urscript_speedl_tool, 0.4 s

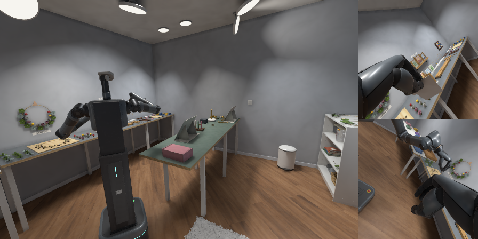R -641 263 1769, -1 100 1, -95 0 -31, 25, tips 16 26 124, 25 67 124, 6 68 125, -14 68 121. L -1006 265 1772, -15 79 60, 18 61 -77, 0, tips 17 -38 123, 24 -50 125, 6 -51 122, -12 -45 120. Base. Camera 649, -1 20 98, 100 4 0

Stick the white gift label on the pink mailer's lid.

speedl(in_tool([0.000, 0.000, 0.000, 0.00, 0.00, 0.00]), a=5) # right
rq_move(187) # right
set_thumb([0.000, 0.000, 0.000]) # right
set_index([0.000, 0.000, 0.000]) # right
set_middle([0.000, 0.000, 0.000]) # right
set_ring([0.000, 0.000, 0.000]) # right
speedl(in_tool([0.000, 0.000, 0.000, 0.00, 0.00, 0.00]), a=5) # left
rq_move(255) # left
set_thumb([0.000, 0.000, 0.000]) # left
set_index([0.000, 0.000, 0.000]) # left
set_middle([0.000, 0.000, 0.000]) # left
set_ring([0.000, 0.000, 0.000]) # left
set_base([-0.296, -0.001, 0.022])
